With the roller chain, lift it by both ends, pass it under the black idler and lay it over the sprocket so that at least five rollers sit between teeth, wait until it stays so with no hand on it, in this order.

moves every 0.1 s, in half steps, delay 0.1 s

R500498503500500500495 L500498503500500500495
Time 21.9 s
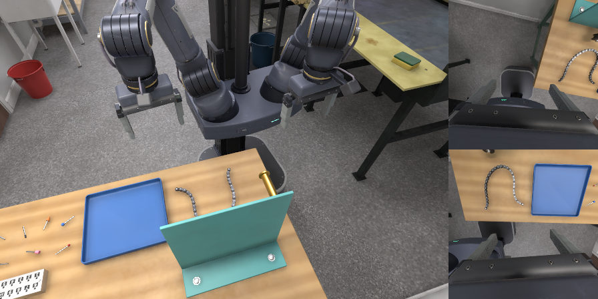C551 R455608363500600500407500463110e448551441 L547612372500600500407500463110e575555445

R501506501499496499500 L493506502497502500500
R504516498496492496486 L482516502496504499486
R506532494493484493500 L465530500491506497500
R507546490490478490483 L448542497486508498488
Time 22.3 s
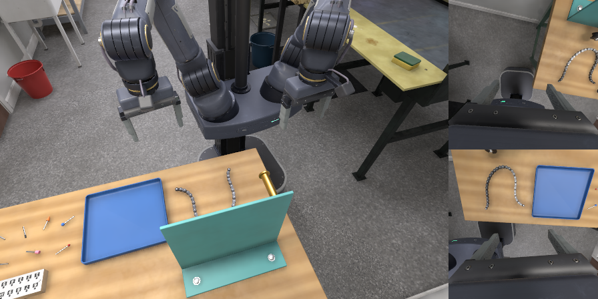C551 R456612362503600498409502458096e448550442 L543615371501600497406500465096e573555445

R508558488488472489500 L438554496483510498500
R510562487487470488490 L432556496482512496489
R510562487484468488500 L431558495482512496500
R510562487484468488489 L432556496482510496490
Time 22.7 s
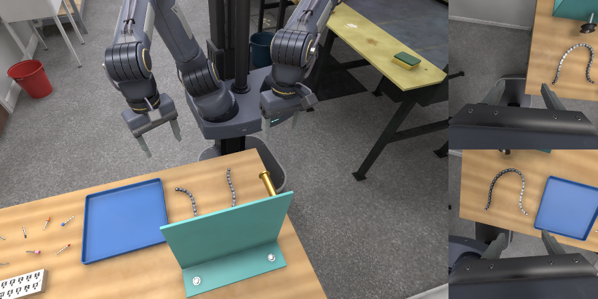C551 R457625359513599490421504439075e448550441 L530627370503599485404499473075e568555445

R510562487485468486500 L432558496482510496500
R510560487487470488490 L432556496482512496489
R511562488487468488500 L431558495482512496500
R511562488485468486490 L431558495482512496490
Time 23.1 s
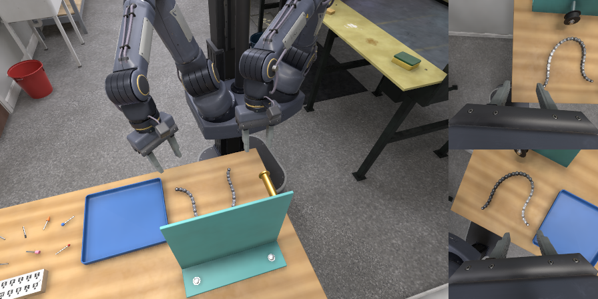C551 R459638356525596485437504422054e449551436 L515640369504596472402499481054e558557443

R510560490485470486500 L433554495482512496500
R510556490486472489496 L436550497484510496496
R508548491488476492500 L445544500486508498500
R506536494491482495500 L459532497489508497500
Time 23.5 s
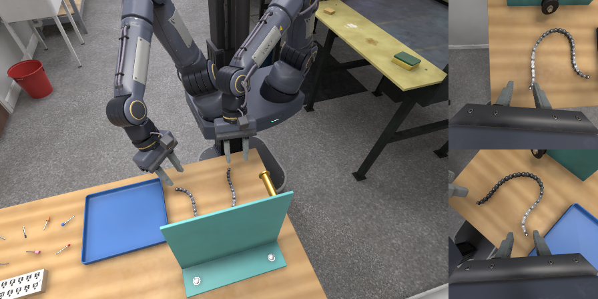C551 R461650353536592483454501411040e449552428 L502651367504592461401500488040e546560442

R504520498494488494500 L476520499493506499500
R503506500 L490506502
hold
hold
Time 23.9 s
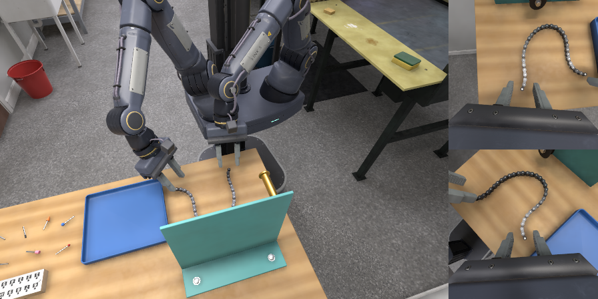C551 R461653352539590482459500409040e449553425 L498653367504591458400500491040e543562442

L501498501
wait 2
R503496506
L502498504
hold
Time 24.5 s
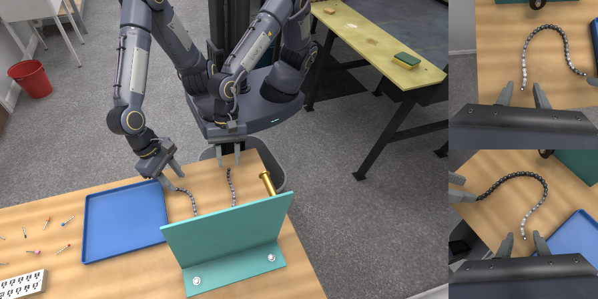C551 R461653353539591482459500409040e449553425 L498653367504591458400500491040e543562442

hold
R501500501500500500497 L501500501500500500497
R501508501 L501508501
R501516501 L500516503
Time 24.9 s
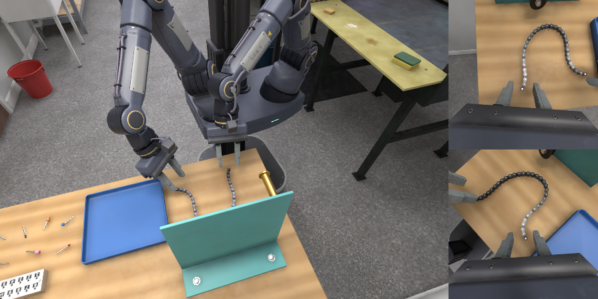C551 R461654352539591482459500409037e449553425 L498654367504591458400500491040e543562442

R501526501500502500496 L500526503
R500534503500502500493 L499534504497500500493
R500532503 L502532504
R501524501 L500526506500500500500
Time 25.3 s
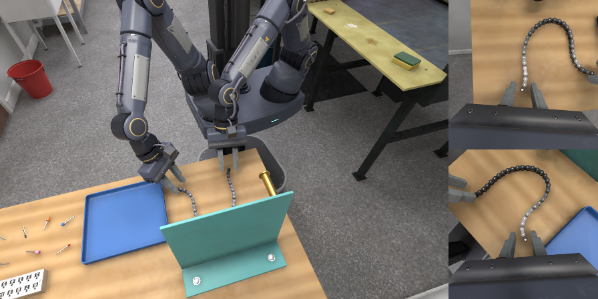C551 R461660352539590482458500409030e448555421 L498660368504590458400500491030e540564441

R501516501 L500514503
R501508501 L501508501
R500502503 L501502501
hold
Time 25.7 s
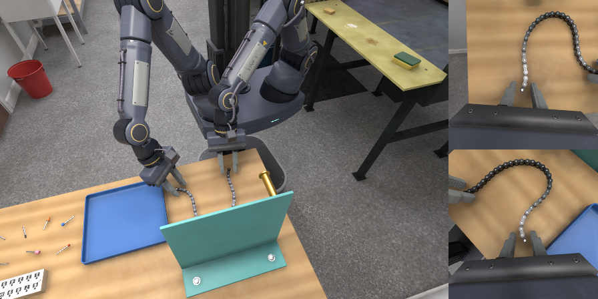C551 R461663352539590482458500409030e448555419 L498663368504591458400500490030e539565440

hold
hold
R501498501500500500470 L501498501500500500470
hold
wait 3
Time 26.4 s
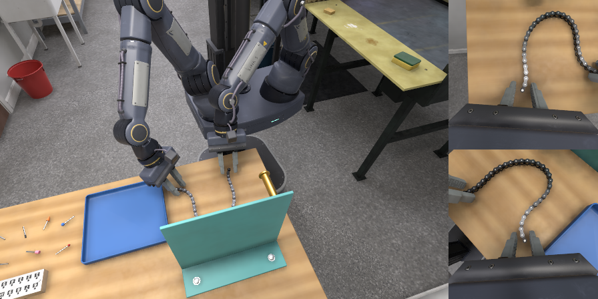C551 R461663352539590482458500409009e448555419 L498663367504591458400500490009e539565440

hold
hold
hold
R502494504 L500496503
R501488501500502500500 L500490503
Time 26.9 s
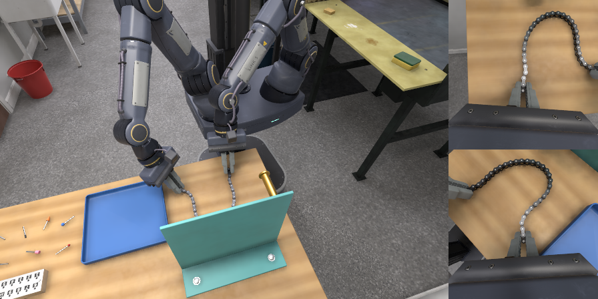C551 R461663352539590482458500409009e448555419 L498663367504591458400500490009e539565440

R503478497500506500500 L504478496497498500500
R504466487499510499500 L508466486
R509454476497516497500 L515454470497496500500
R512444461497522497500 L522444457494496500500
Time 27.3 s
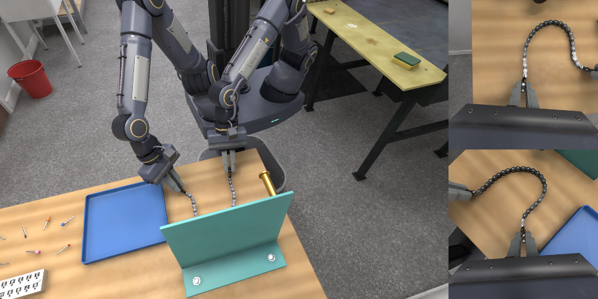C551 R462656349538590479452500412009e449554422 L499657364505590457401500489009e541563440

R514436453496528496500 L526436447494494500500
R514428447496532493500 L530430440493494499500
R516424446496536493500 L529424437493494499500
R517420444494538494500 L529420434490494499500
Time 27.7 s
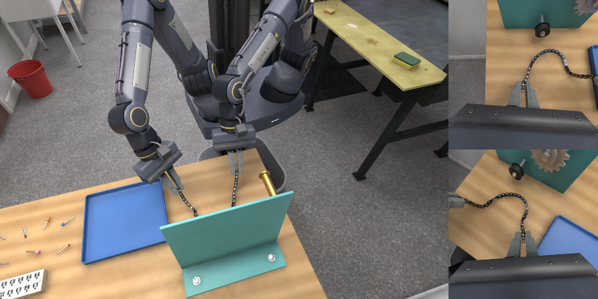C551 R465642338536588469433500426009e450553426 L505643352507588453401500485009e545563438

R516420449493538496500 L527420440490492499500
R514418453493540496500 L527418446491492497500
R512422464493540496500 L520422458491492497500
R509426479493538496500 L513428474491494497500
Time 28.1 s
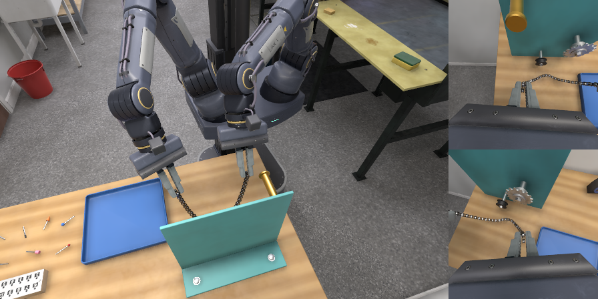C551 R468627328528585456416500446009e450552429 L510627340511585449402500480009e546565435

R504428490493536496500 L507430487493494499500
R503438497493532496500 L503438497493494499500
R501448501494526497500 L501448501493494499500
R501458501496520499500 L500458503
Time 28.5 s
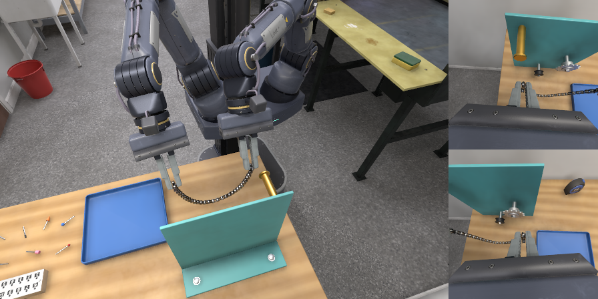C551 R468614327518583447406500467009e449551435 L510614338514583445403500476009e545564436

R503470503499514499500 L503472503497498500500
R503482503499510499500 L501484501
L500492503499498499500
L500496503
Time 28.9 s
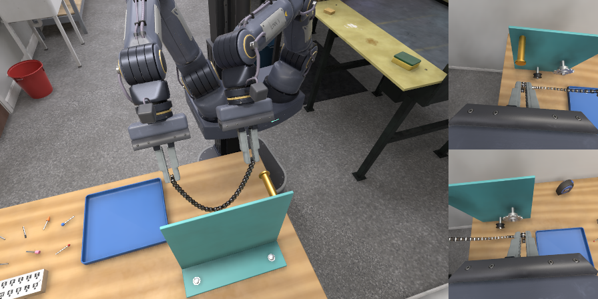C551 R468610327515582444403500474009e449551436 L511610338515582445403500474009e545564436

hold
hold
hold
hold
